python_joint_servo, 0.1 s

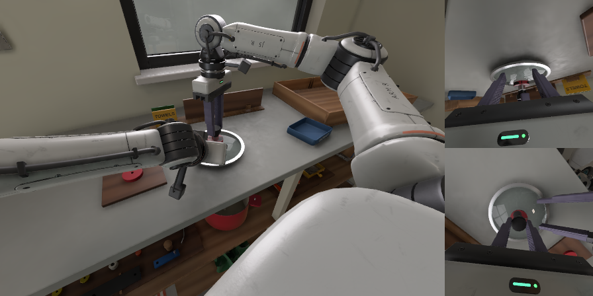R joints 114 57 -102 88 -77 98 -167, 485 -353 84, 0 0 -100, -31 95 0, 38. L joints 107 -15 -106 85 66 -42 66, 441 -293 37, 43 -58 -69, 81 59 0, 70. Torso joints 257. Camera 131 -58 377, 57 -53 -63, -68 -73 0
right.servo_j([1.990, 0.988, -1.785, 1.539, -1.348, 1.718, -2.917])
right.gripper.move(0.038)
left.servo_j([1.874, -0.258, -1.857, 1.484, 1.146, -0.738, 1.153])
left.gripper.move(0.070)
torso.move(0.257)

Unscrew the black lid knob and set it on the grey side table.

right.servo_j([1.990, 0.984, -1.783, 1.523, -1.341, 1.723, -2.926])
right.gripper.move(0.052)
left.servo_j([1.859, -0.265, -1.868, 1.468, 1.167, -0.733, 1.132])
